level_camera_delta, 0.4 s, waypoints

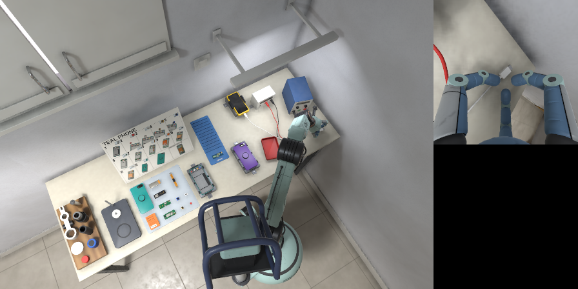R 614 1558 750, 60 79 16, 59 -30 -74, 22, tips 0 -19 133, 16 9 133, -16 9 133. Base. Camera 1596, 1 92 38, 100 -1 0

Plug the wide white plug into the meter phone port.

R516521503500498500501t500501501i501500500m499500500 B500500500
